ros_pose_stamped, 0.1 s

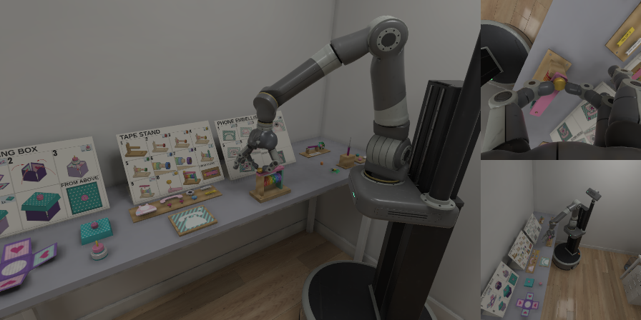R 523 24 135, 9 -4 -99, 96 -25 10, 17, tips 0 -23 158, 30 94 176, 0 17 161, -30 95 176. Base. Camera 370 975 583, 22 -89 -39, -97 -23 -1
pose: {position: {x: 0.5226, y: 0.0237, z: 0.1353}, orientation: {x: 0.790, y: 0.611, z: 0.023, w: 0.046}}
gripper: {position: 0.0167}
thumb: {thumb_x: 0.0000, thumb_y: -0.0231, thumb_z: 0.1581}
index: {index_x: 0.0303, index_y: 0.0940, index_z: 0.1760}
middle: {middle_x: 0.0000, middle_y: 0.0169, middle_z: 0.1609}
ring: {ring_x: -0.0303, ring_y: 0.0951, ring_z: 0.1759}
base: {forward: 0.0000, left: 0.0000, turn_left: 0.000}

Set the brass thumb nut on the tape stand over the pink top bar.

pose: {position: {x: 0.5217, y: 0.0224, z: 0.1333}, orientation: {x: 0.901, y: 0.430, z: 0.013, w: 0.050}}
gripper: {position: 0.0019}
thumb: {thumb_x: 0.0000, thumb_y: -0.0159, thumb_z: 0.1543}
index: {index_x: 0.0303, index_y: 0.0941, index_z: 0.1759}
middle: {middle_x: 0.0000, middle_y: 0.0032, middle_z: 0.1534}
ring: {ring_x: -0.0303, ring_y: 0.0949, ring_z: 0.1760}
